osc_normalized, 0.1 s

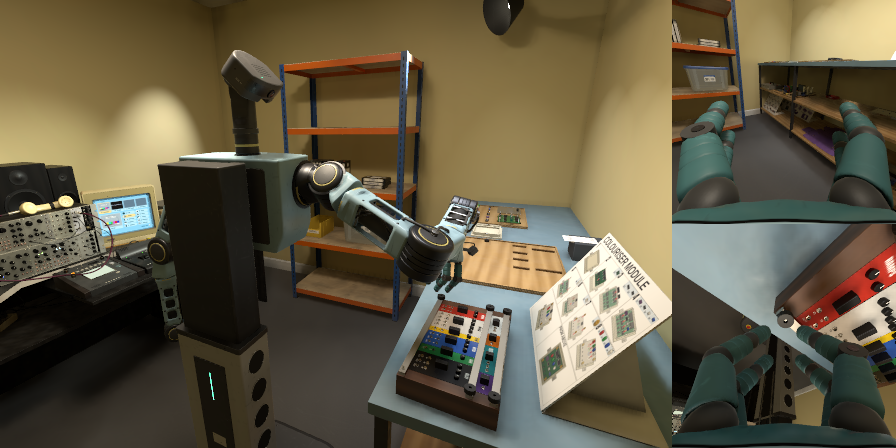R 259 -470 958, -18 19 -97, -72 -69 -1, 26, tips 19 -21 132, 19 21 131, -19 21 131, -19 -21 131. L 203 261 733, 83 -54 10, -55 -84 4, 112, tips 19 66 131, 19 -66 131, -19 -66 131, -19 66 131. Base. Camera -657 -611 1401, 85 43 -28, 45 -89 -2

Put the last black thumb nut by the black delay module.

[0.003, -0.001, -0.001, 0.000, 0.000, 0.000, 0.54, 0.000, 0.000, 0.000, 0.000, 0.000, 0.000, 0.000, 0.000, 0.000, 0.000, 0.000, 0.000, 0.003, -0.001, 0.000, 0.000, 0.000, 0.000, -1.00, 0.000, 0.000, 0.000, 0.000, 0.000, 0.000, 0.000, 0.000, 0.000, 0.000, 0.000, 0.000, 0.082, -0.021, 0.000]
